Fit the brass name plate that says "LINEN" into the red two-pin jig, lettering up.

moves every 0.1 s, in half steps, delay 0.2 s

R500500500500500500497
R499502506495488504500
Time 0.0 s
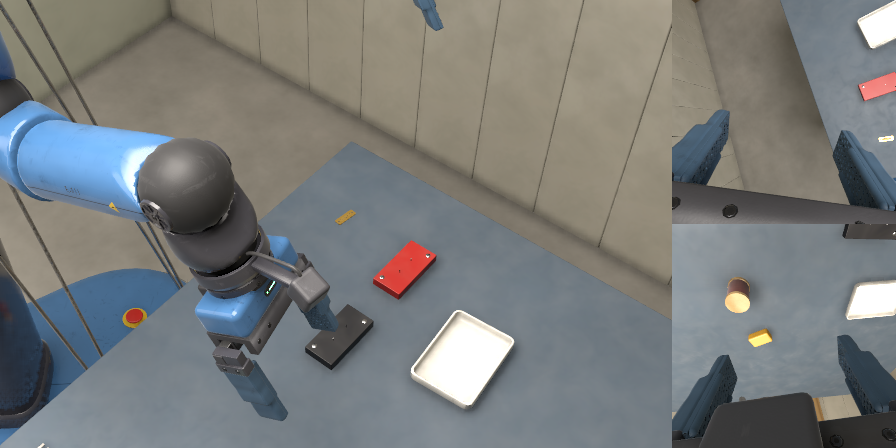C549 R491688371537592487543496590094e411660427 L538659474544586476414534463094e447644518

R497506512487468507493
R494512522481444511500
R494516529475426516495
R492518533473416517500
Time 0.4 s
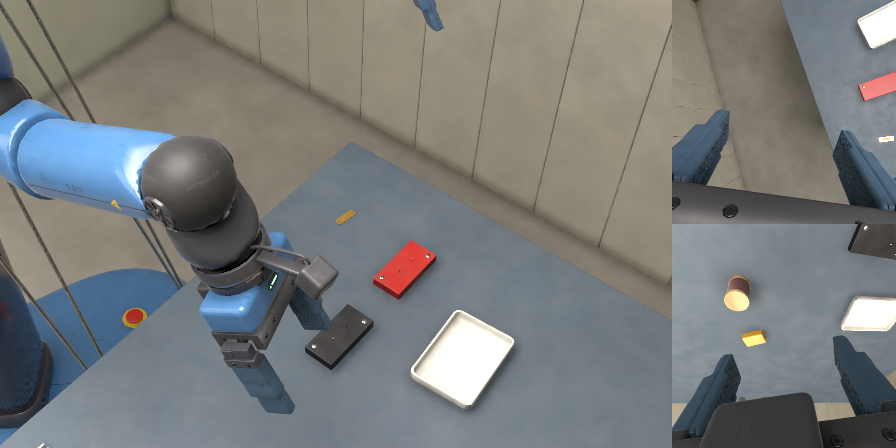C549 R491690374535593488520505598087e410661428 L538659474544586476414534463094e447644518

R492518533473412517495
R492518533475412516500
R492518533475412516495
R493518535476412518500
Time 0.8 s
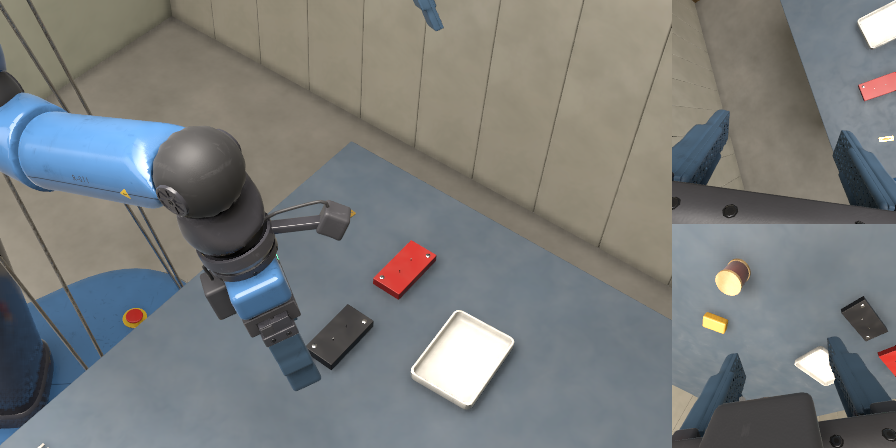C549 R489694381530595489455524586077e407661430 L538659474544586476414534463094e447644518

R493518535477412516496
R492518533479410515500
R492518533481410514495
R492518533482410513500
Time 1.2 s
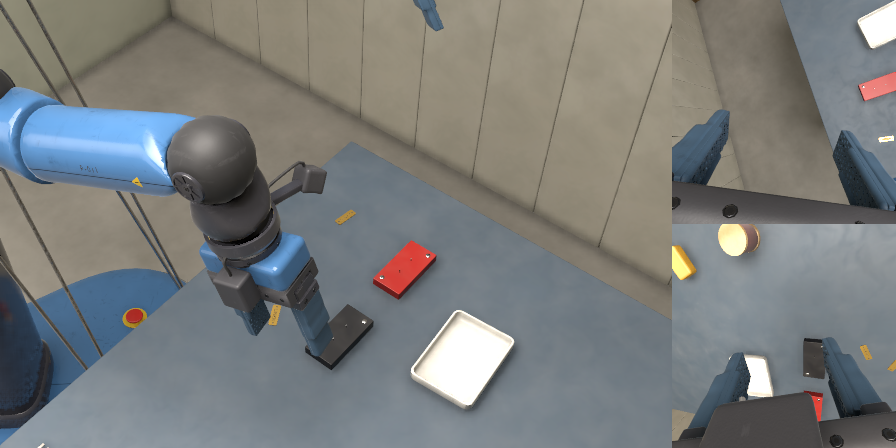C549 R488698389525596491409526532068e405661432 L538659474544586476414534463094e447644518

R492518533483410515495
R492518533483410515500
R493518532485408513496
R493520532487408512500
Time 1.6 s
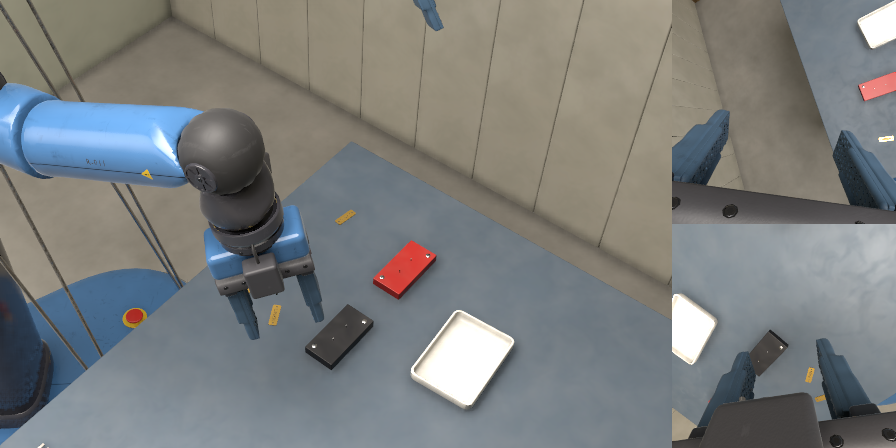C549 R486703396520598493408516463058e403661433 L538659474544586476414534463094e447644518

R492520533487410512497
R492520533488408511500
R493522532491408511497
R492522530491408511500
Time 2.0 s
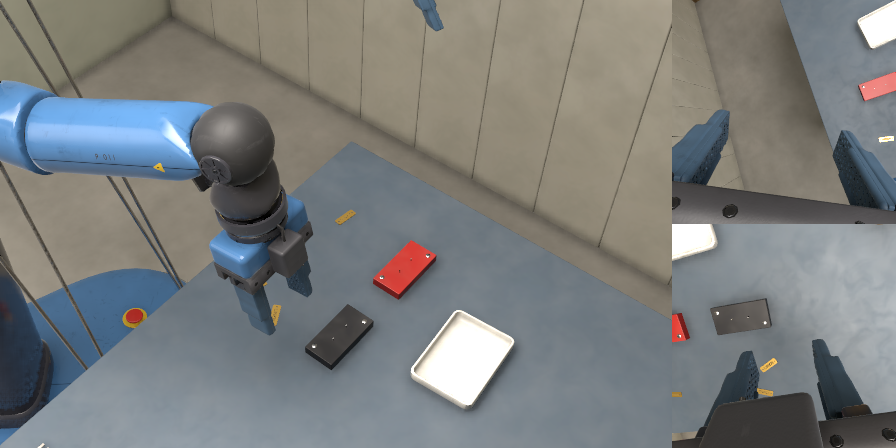C549 R485707404515599495454502411051e401661433 L538659474544586476414534463094e447644518

R494522529493408510500
R494526529493408510500
R494526526494408509500
R493528525497408510500
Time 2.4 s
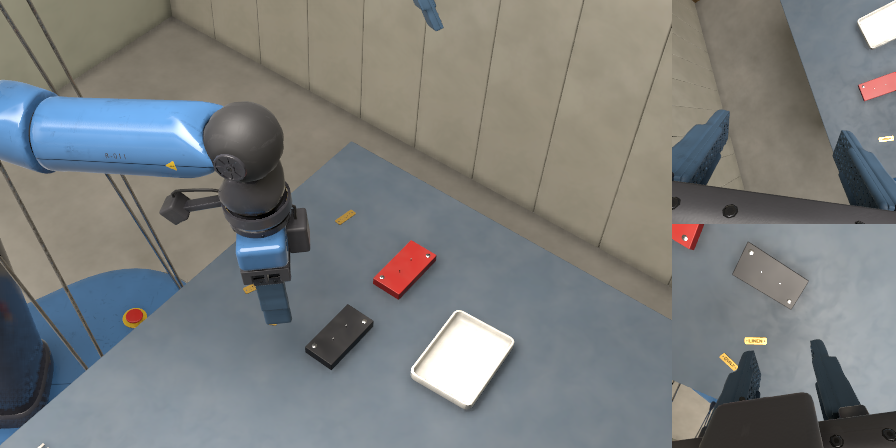C549 R483713410509600497523495403048e401661433 L538659474544586476414534463094e447644518

R495528524497408510500
R495530524499406508500
R494530522500406507500
R496524518500422507500
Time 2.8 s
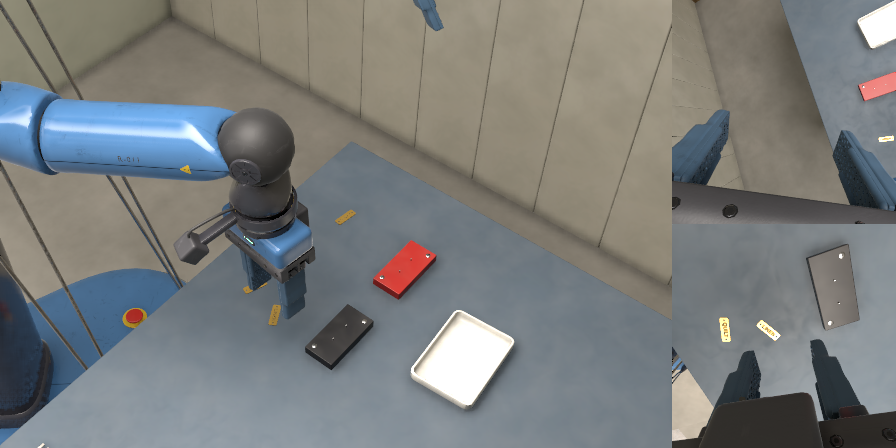C549 R482719416503600499581497442048e402661432 L538659474544586476414534463094e447644518

R497518512501446504500
R497510507501470502500
R498502504500488500500
hold
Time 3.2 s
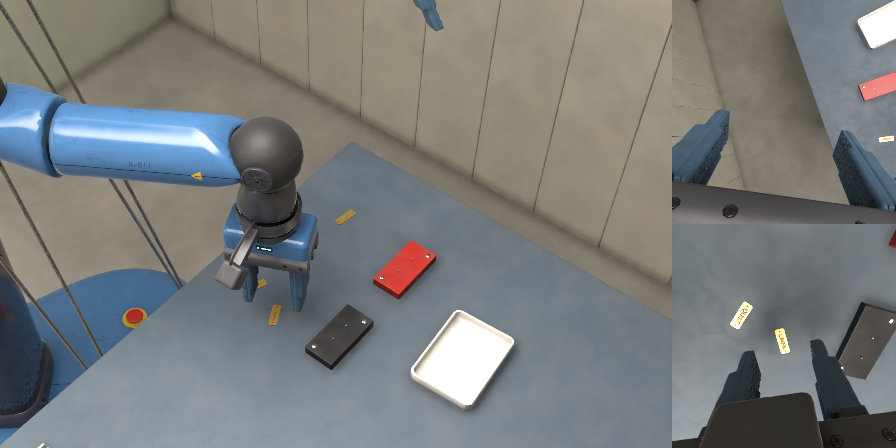C549 R481724419500600500598500482048e403661432 L538659474544586476414534463094e447644518

hold
R499502498500500500477
R499512496
R498522494
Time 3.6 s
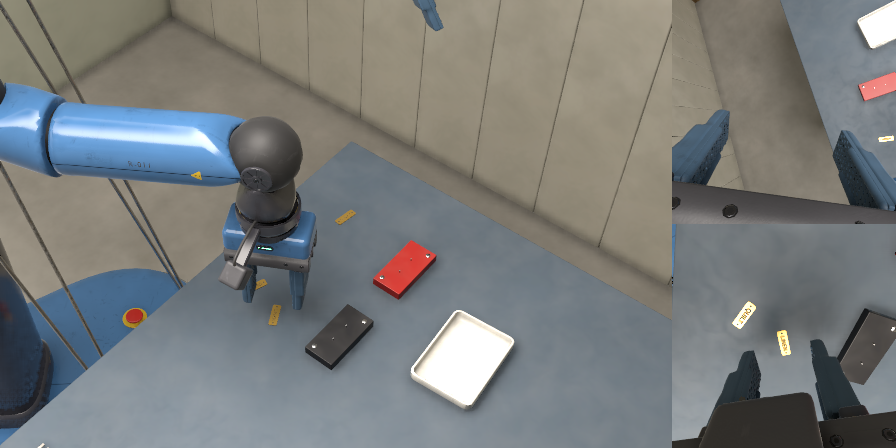C549 R481724419500600500599500484048e403661432 L538659474544586476414534463094e447644518

R497526492
R499526491
R499522496
R500518500
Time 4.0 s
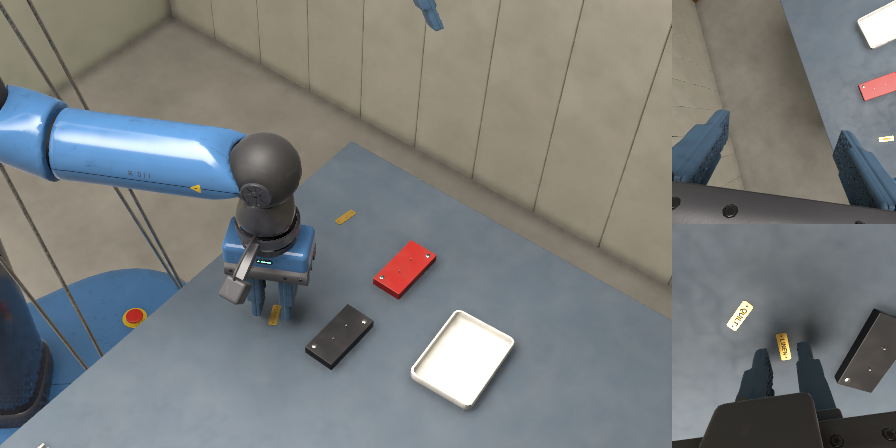C549 R481729417500600500599500484025e403661432 L538659474544586476414534463094e447644518

R500514500
R500510500
R500508500
hold
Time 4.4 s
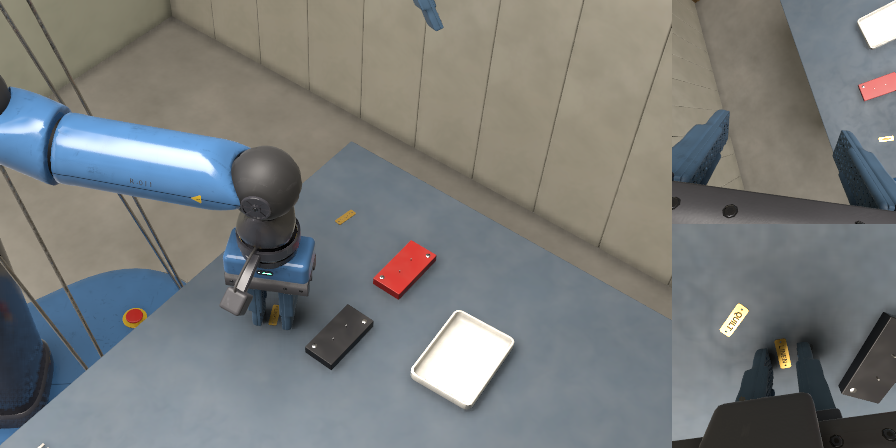C549 R481732417500600500599500484025e403661432 L538659474544586476414534463094e447644518

hold
R499506498
R499504498500500500483
hold
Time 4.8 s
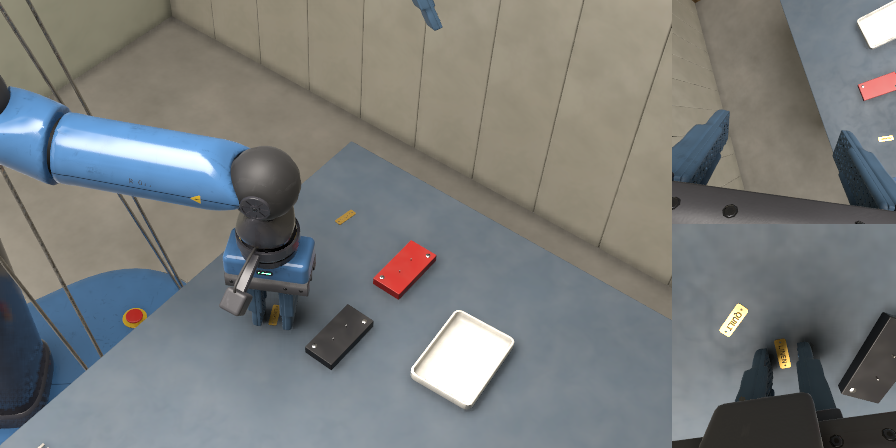C549 R481732417500600500599500484025e403661432 L538659474544586476414534463094e447644518

R500502500
hold
hold
hold
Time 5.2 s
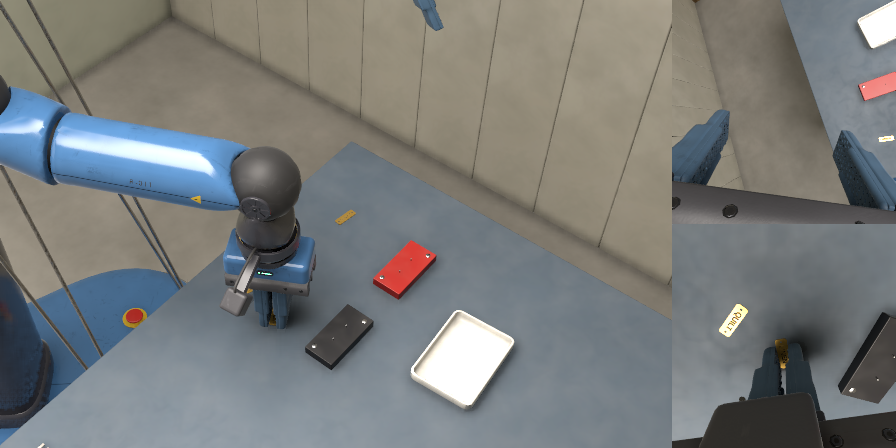C549 R481732417500600500599500484010e403661432 L538659474544586476414534463094e447644518

R496502501500500500497
R484502502500502500505
R469502505501506502500
R453502510
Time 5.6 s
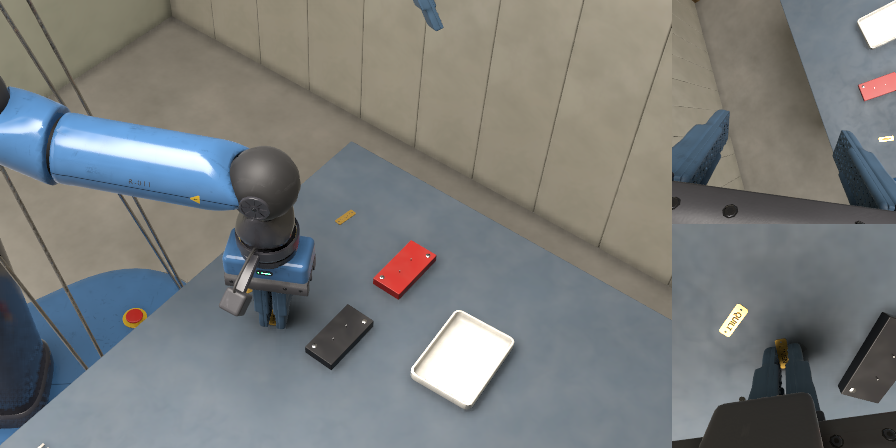C549 R480732417501600500599499483009e402661432 L539659474544586476413534463094e447644518

R444502511
R439502512
R441502511
R443502509
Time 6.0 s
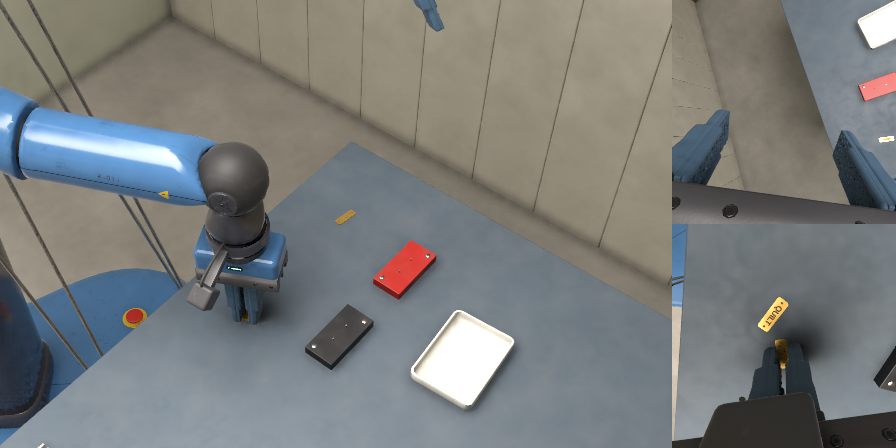C549 R469732419500600500598500481009e392660434 L538659474544586476413534463094e447644518

R443502509
R444502511
R445502510498496501500
R454502508500478503500
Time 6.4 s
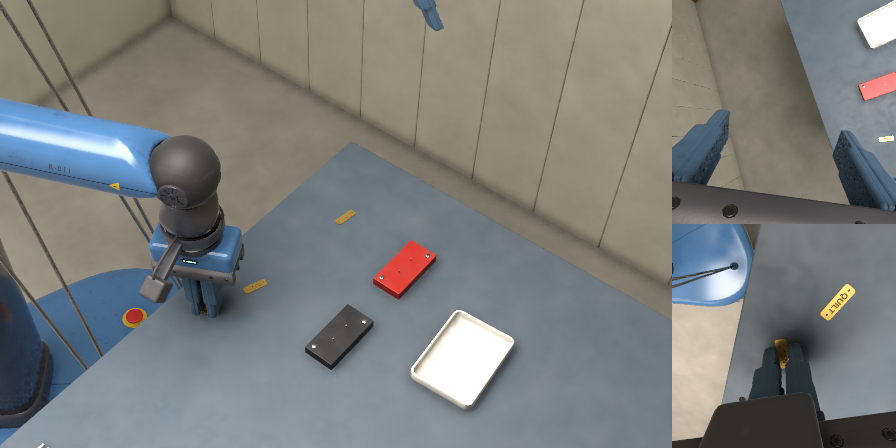C549 R457732422501600500598499481009e380658437 L539659474544586476413534463094e447644518

R465502506500458500500
R482502503500440500500
R497502502501428502500
R504502502500422500500
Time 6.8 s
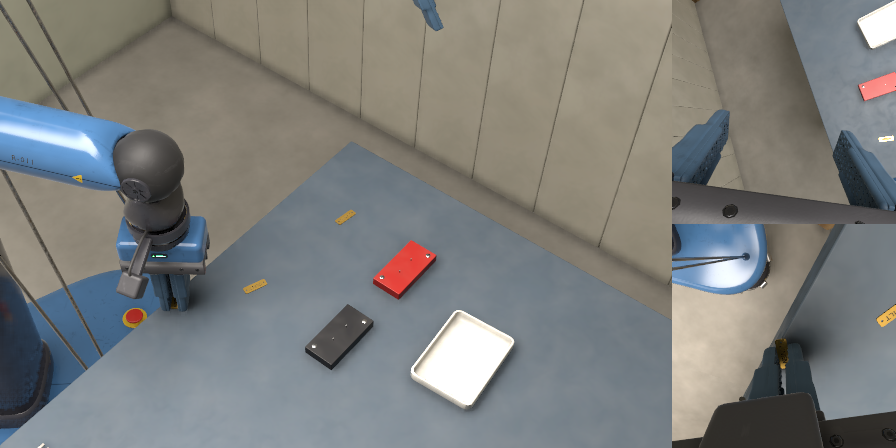C549 R450732423500600500599500511009e373655438 L538659474544586476414534463094e447644518

R504502502500422500500
R505502504500424500500
R502502503500428500500
R501502502500456500500
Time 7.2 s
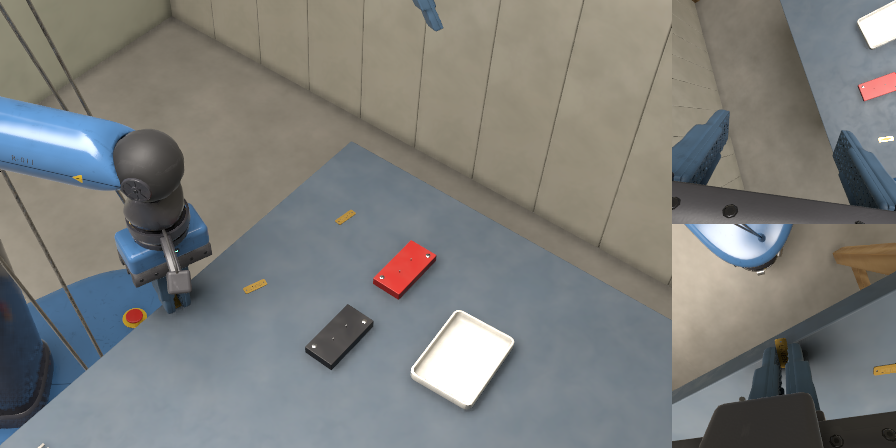C549 R451732423500600500577500564009e374656438 L538659474544586476414534463094e447644518

R498502501500484500500
hold
hold
R498502501501502502510
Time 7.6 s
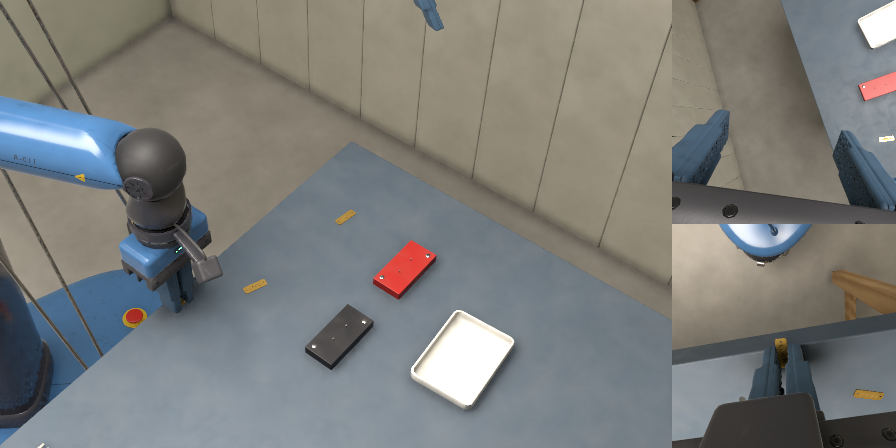C549 R451732423500600500562500579009e374656438 L538659474544586476414534463094e447644518

R498502501501502502508
hold
hold
hold
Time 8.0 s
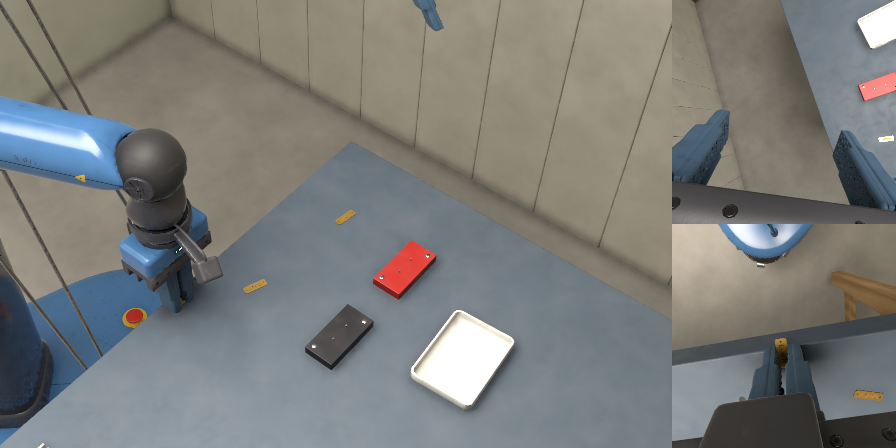C549 R451732424500600500562500579018e374656438 L538659474544586476414534463094e447644518

hold
R500502500
R492498506
R482494513
R477494516
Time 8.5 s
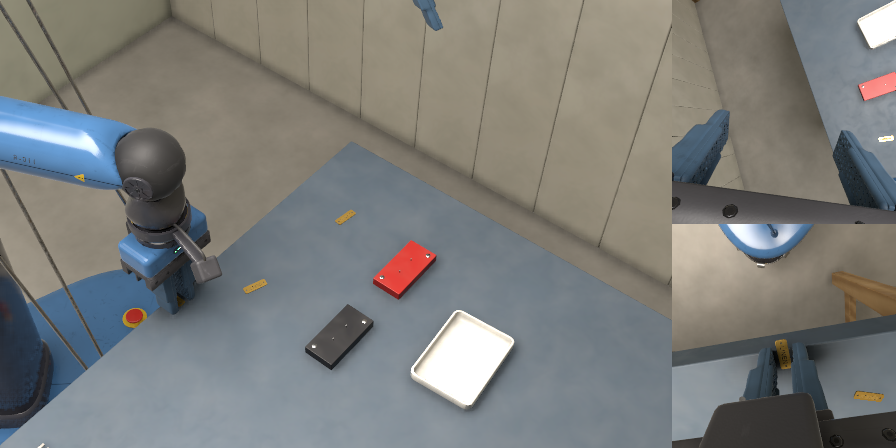C549 R450732424500600500562500578017e373655437 L538659474544586476414534463094e447644518

R478498518499500498500
R485504513
R495508504500500500500
L500500500
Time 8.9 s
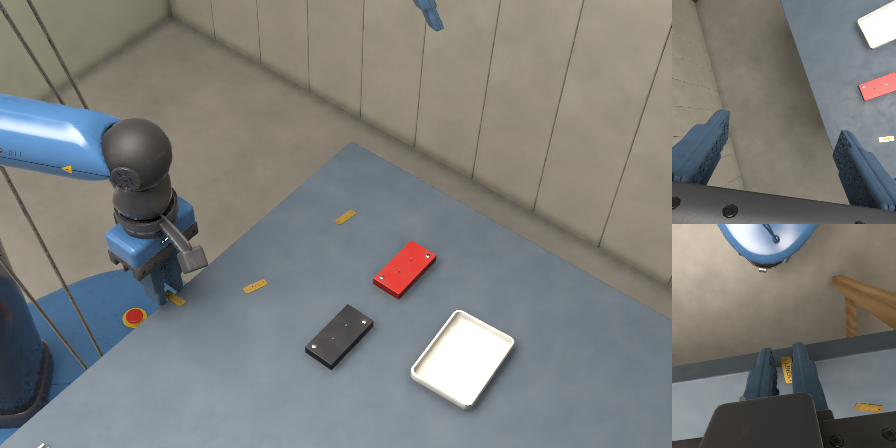C549 R446731427500600500562500578017e368654436 L538659474544586476414534463094e447644518

hold
hold
hold
R498500501500500500490
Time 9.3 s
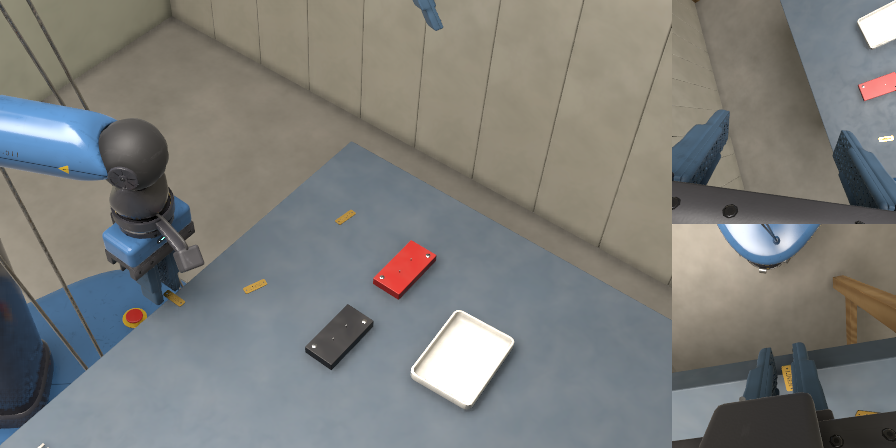C549 R446732427500600500562500578017e369654436 L538659474544586476413534463094e447644518

hold
R500500500
hold
hold
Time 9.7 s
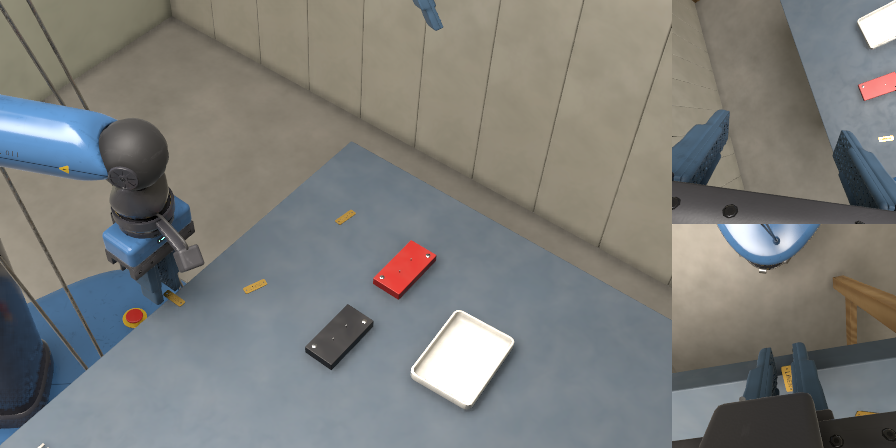C549 R446732428500600500562500578017e369654436 L538659474544586476414534463094e447644518

hold
hold
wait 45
R500494500
R502490499
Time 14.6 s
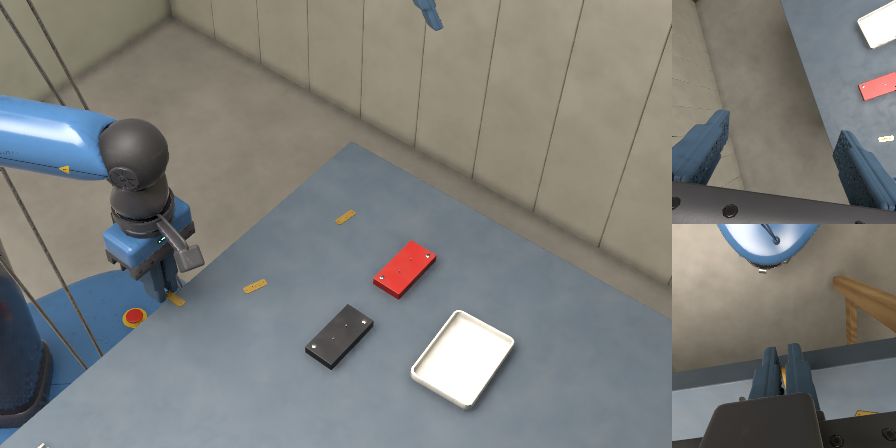C549 R446732428500600500562500578009e369654436 L538659474544586476414534463094e447644518

R510488493
R522488486500502500500
R538484485500514500500
R553482489500530500500
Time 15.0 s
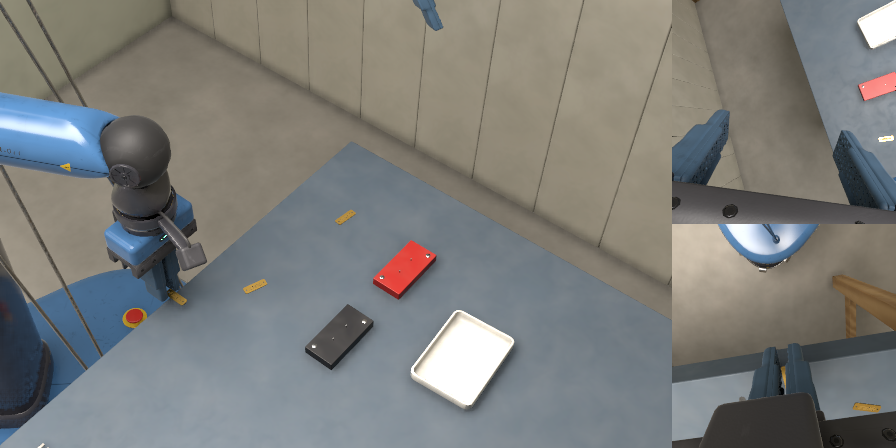C549 R448730426500600500563500578009e371654437 L538659474544586476414534463094e447644518

R570480494500542500500
R582480500500546500500
R586486510500548500500
R586490517500550500500
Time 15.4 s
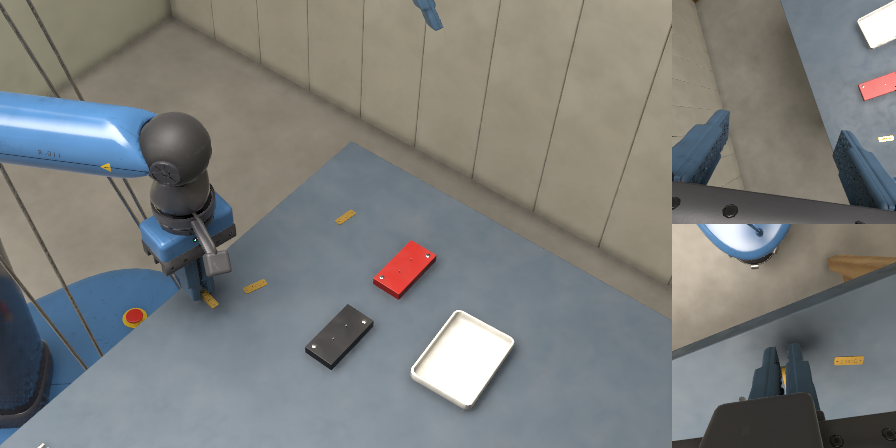C549 R463726424500600500582500557009e384659435 L538659474544586476414534463094e447644518

R586492520500550500500
R585494522500550500500
R585494522500550500500
R585494522500548500500
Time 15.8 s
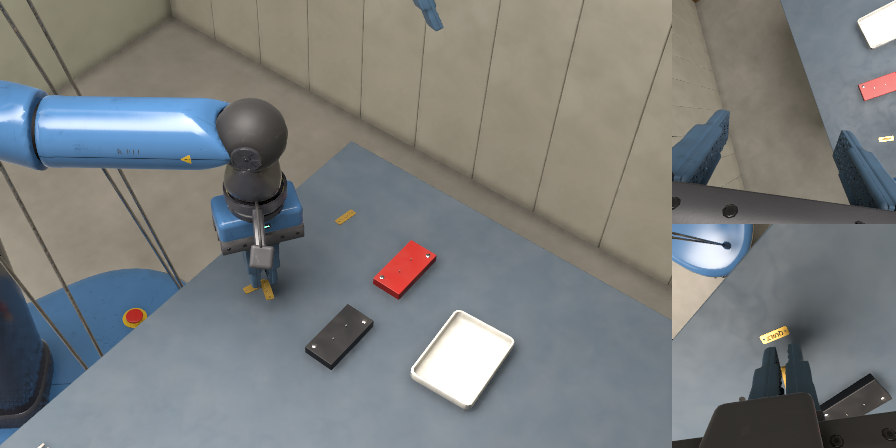C549 R482724428500600500598500522009e402661432 L538659474544586476414534463094e447644518

R585494522500548500500
R585492522499550498500
R584494521500550497500
R584496521502550499500
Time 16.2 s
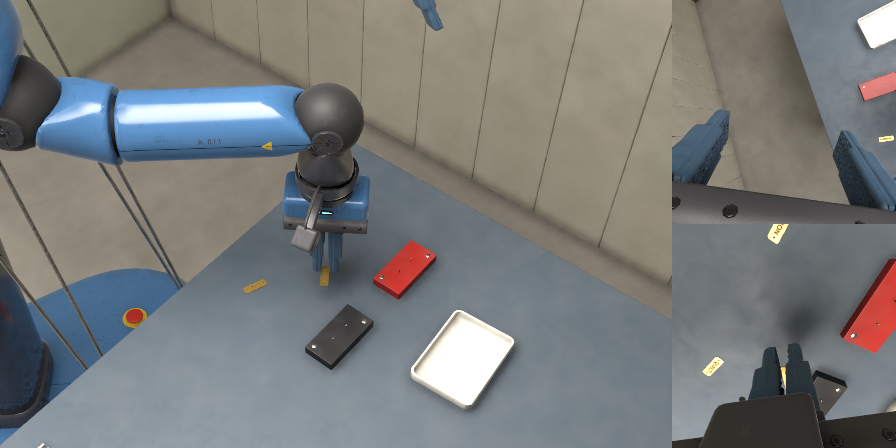C549 R501723433499600500599501484009e422659432 L538659474544586476414534463094e447644518

R585502522500550500500
R582506522500548500500
R567508518499540498500
R549506514499528498500
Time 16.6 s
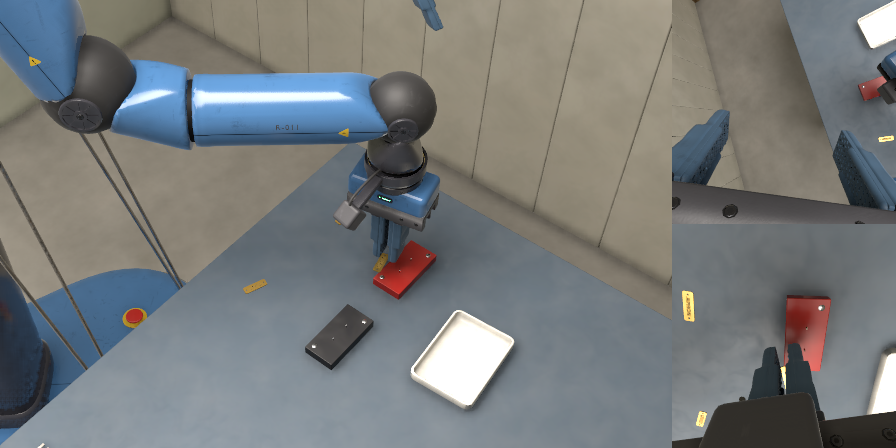C549 R520724438499600500586501448009e441653434 L538659474544586476414534463094e447644518

R525508507502516499500
R507508503
R497506500
hold
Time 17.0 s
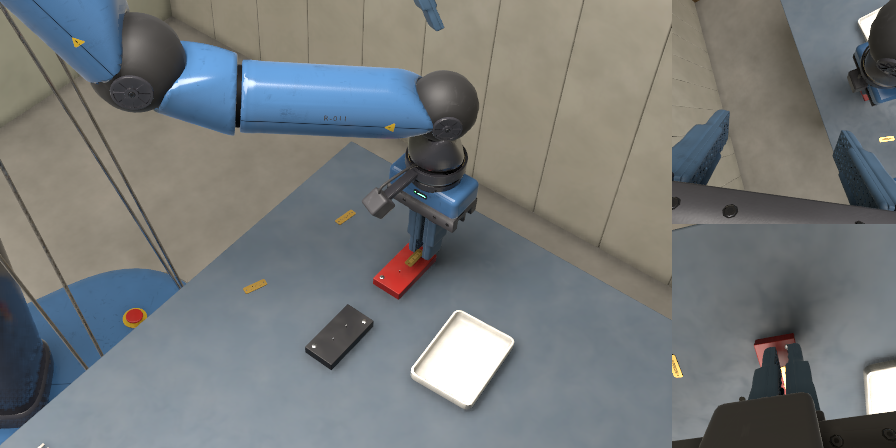C549 R527726440499600500578501437009e449649435 L539659474544586476413534463094e447644518

hold
hold
R493502500499500498500
R484506499
